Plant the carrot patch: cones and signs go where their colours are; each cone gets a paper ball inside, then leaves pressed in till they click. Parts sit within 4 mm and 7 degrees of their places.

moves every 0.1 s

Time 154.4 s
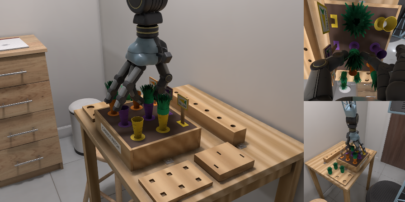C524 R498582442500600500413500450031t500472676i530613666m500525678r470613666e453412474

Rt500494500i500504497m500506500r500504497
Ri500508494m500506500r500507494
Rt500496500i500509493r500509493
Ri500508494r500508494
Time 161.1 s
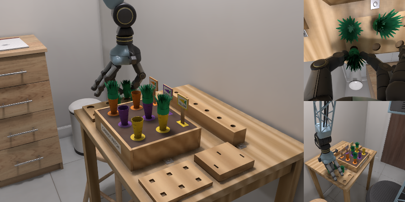C524 R477600505500600500406500467028t500473676i530617663m500524678r470619662e422432482

R503450488500504500500r500497502
R504448482500506500500i500498502r500496503
R504451474499507500500r500495503
R505455467499507500500
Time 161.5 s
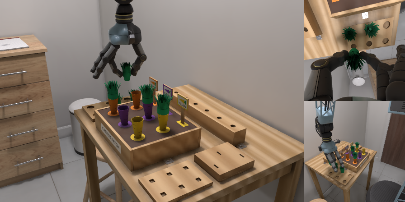C524 R478580498500600501404501474027t500473676i530614665m500523678r470615665e420413478

R506461460499508501500
R507467454499508501500
R508474450499509500500e512468486
R508479447499509500500e515473487
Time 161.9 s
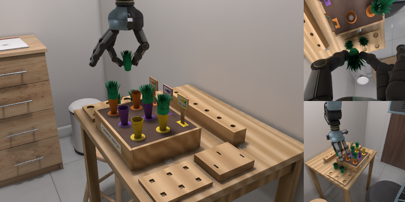C524 R481566481500600501401500484027t500473676i530614666m500523678r470613666e424397471

R508485446499509500500e519478489
R509489445499508500500e522483491
R510494444500508500500e523490494
R509498443500509500500e523497496
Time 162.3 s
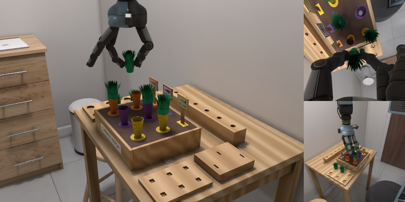C524 R484561459500600501400500496026t500473675i530614666m500523678r470613666e432389467

R508502443499509500500e521505500
R509505443499508500500e519514505
R509509445499507500500e518523509
R509514446499507500500e520532512
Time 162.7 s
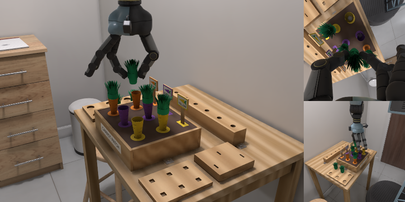C524 R487563436500600500400500508026t500474675i530614666m500523678r470613666e440394469

R508519448499507500500e522540514
R507523452500506500500e523547515
R506524463500504500500e519546513
R504521476500503500500
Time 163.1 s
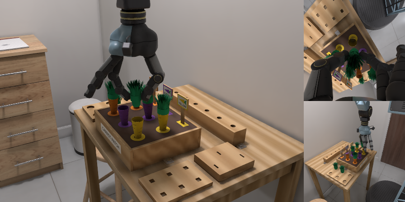C524 R490571417500600500401500516026t500474675i530614666m500523678r470613666e449411475

R502514488
R500507495
hold
hold
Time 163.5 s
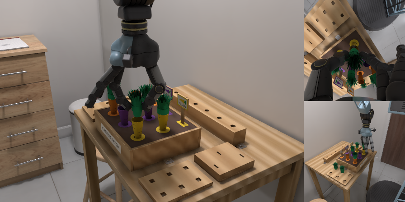C524 R491575414500600500402500518025t500474675i530614666m500522678r470613666e451417476

hold
hold
R500508499
R500517499
R500519499
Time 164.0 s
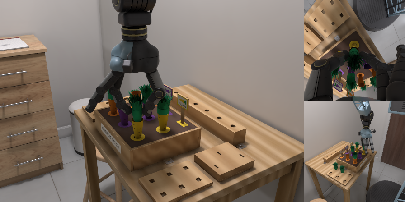C524 R491579414500600500402500518025t500474675i530614666m500522678r470613666e452421477

R500514500
R499507500t500501500m500499500
R499503500t500499500m500501500
R500501500
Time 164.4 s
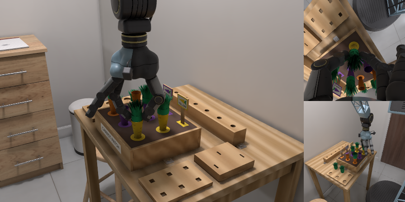C524 R491582414500600500402500518026t500473676i530614666m500523678r470613666e452425478

Rt500498500m500501500
Rm500502500
Rt500496500m500504500
Rt500493500i500503497m500508500r500504497
Rt500493500i500507495m500508500r500508495
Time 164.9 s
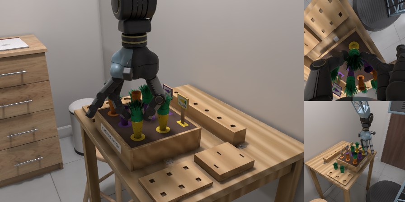C524 R491582414500600500402500517034t500470676i530614665m500527678r470613665e452425478

Rt500495500i500509493r500508494
Rt500498500i500507494r500507494
Ri500503497r500503497
Ri500505496r500505496
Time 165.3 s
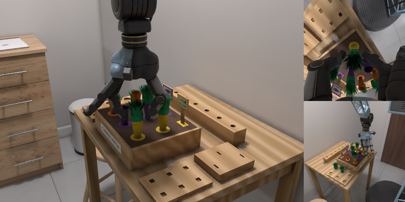C524 R491582414500600500402500517044t500465676i530620662m500533678r470619662e452425478

Ri500503497r500508493
Ri500505496r500505496
Rr500502498
hold
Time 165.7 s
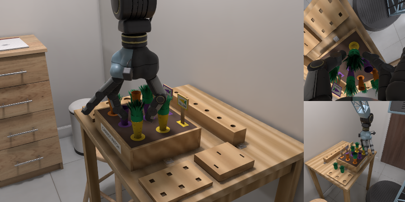C524 R491582414500600500402500517044t500465676i530625657m500533678r470624657e452425478

hold
R500496500t500498500m500502500
R500492500m500501500
R500490499t500495500m500505500
R500491500t500499500m500501500
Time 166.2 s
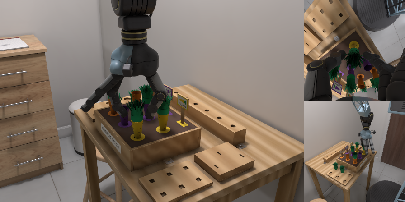C524 R491580414500600500402500518048t500463676i530625657m500534678r470625657e452422477

R500492500t500496500m500504500
R500492500t500499500m500501500e497493499
R500491499t500495500m500504500
R500489500t500499500m500501500
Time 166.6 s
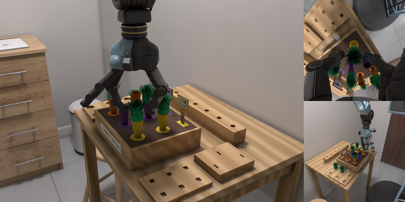C524 R491577414500600500402500517053t500461676i530625657m500537678r470625657e451419476

R500481501t500496500m500504500
R499473503t500499500m500501500
R495467515t500496500m500504500
R490467530e478445482
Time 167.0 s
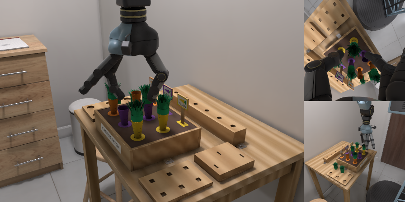C524 R490567416500600500402500517058t500458676i530625657m500540678r470625657e449406473

R486475545e472449482
R483486553e474460485
R482497557e480473490
R482504557e485484494
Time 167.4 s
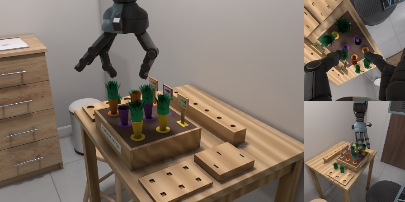C524 R484560436500600500402500517063t500456676i530625657m500542678r470625657e439389467

R482510555e488495498
R482514554e490503502
R483519553e491511507
R484524551e491519511
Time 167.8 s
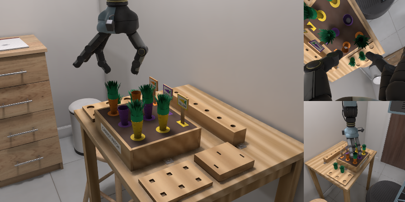C524 R477565458500600500402500517063t500456676i530625657m500542678r470625657e435389467

R484531548e490528515
R485535545e488535517
R488540536
R491542528
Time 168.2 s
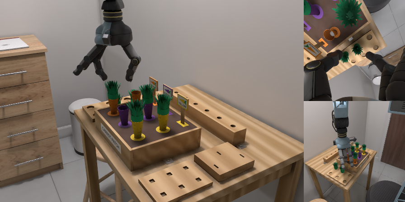C524 R471579476500600499402500517063t500456676i530625657m500542678r470625657e430402474

R494536518
R497525510
R499513504
hold
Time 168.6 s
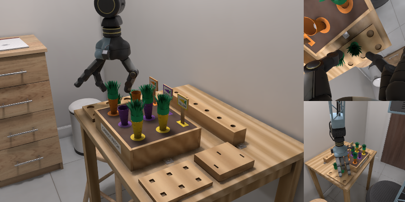C524 R469591481500600500402500517063t500456676i530625657m500542678r470625657e430413478

hold
hold
hold
R500510499
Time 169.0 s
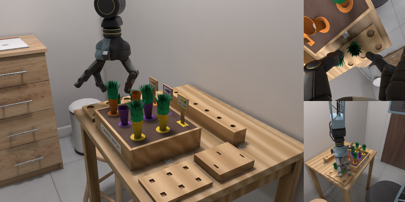C524 R469591481500600500402500517063t500456676i530625657m500542678r470625657e430413478

R499521499t500501500m500498500
R499524499t500503500i500497502m500495499r500498502
R500517500t500501500i500499500m500498500r500500499
R500510499t500501500m500498500r500500499
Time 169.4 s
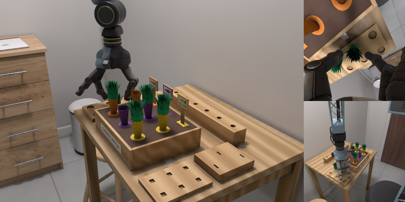C524 R469598481500600500402500517059t500457676i530623658m500539678r470624658e432420479

R500507500t500503500i500498502m500496500r500498502
R500506501t500501500i500502499m500499500r500501499
R500506500t500505500m500496500
R500505499t500505500m500497500
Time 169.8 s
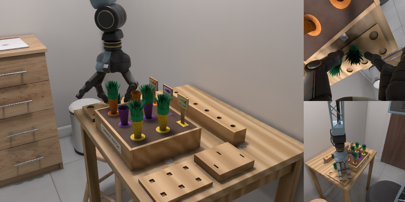C524 R469601481500600500402500517055t500459676i530625657m500537678r470622659e433423480

R500505499t500502499i500498502m500496499r500501499e499505501
R500505500t500501500i500499500m500499500r500505496e499505501
R500505500t500503500m500497500e499505501
R500506500t500504500i500501499m500496500e500505501
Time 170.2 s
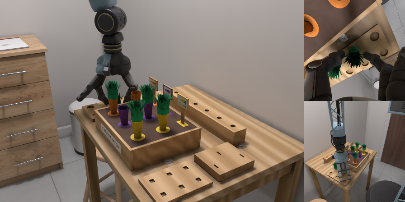C524 R469603481500600500402500517049t500462676i530621660m500534678r470623659e432425480

R500506500t500504500e500507501
R500505500t500504500m500495500e500505501
R500503500t500504500m500496500e499504501
Rt500504500m500496500e498503501
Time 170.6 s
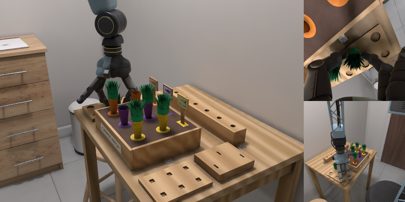C524 R469605481500600500402500517039t500466676i530623659m500529678r470625657e432427481

Rt500504500m500496500
Rt500504500m500496500
Rt500504500m500496500
Rt500504500m500496500
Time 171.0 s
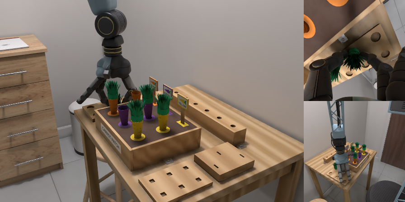C524 R469606481500600500402500517031t500471675i530623659m500525678r470625657e432427481

Rt500504500m500496500
Rt500501500i500501499m500497499r500499501
R500494499i500498501r500497503
R500483499t500502500i500497502m500495499r500495504
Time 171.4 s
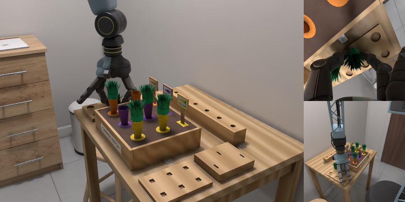C524 R469605481500600500402500517029t500472676i530622660m500524678r470624658e432427481

R501468499i500497502r500495504
R501455497t500503499m500496499
R502446493i500503498r500495504e494451486
R503443489r500494504e492448483
